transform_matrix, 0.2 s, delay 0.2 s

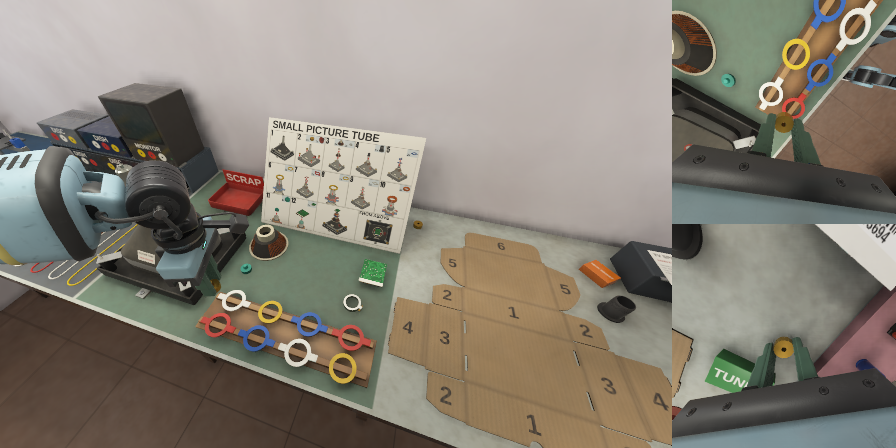R 379 -750 14, 0 0 -100, 46 -89 0, 25. L 472 233 133, -1 0 -100, -100 -5 1, 23. Base. Head 0 44. Camera 196 -1 554, 72 0 -70, -1 -100 0
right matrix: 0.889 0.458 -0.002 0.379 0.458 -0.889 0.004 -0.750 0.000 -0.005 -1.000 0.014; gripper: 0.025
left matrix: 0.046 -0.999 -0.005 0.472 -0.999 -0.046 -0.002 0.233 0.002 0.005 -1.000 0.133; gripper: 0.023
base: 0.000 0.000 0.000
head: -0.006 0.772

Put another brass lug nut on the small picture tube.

right matrix: 0.845 0.534 -0.002 0.379 0.534 -0.845 0.004 -0.747 0.000 -0.005 -1.000 0.039; gripper: 0.019
left matrix: 0.046 -0.999 -0.005 0.472 -0.999 -0.046 -0.002 0.233 0.002 0.005 -1.000 0.132; gripper: 0.019
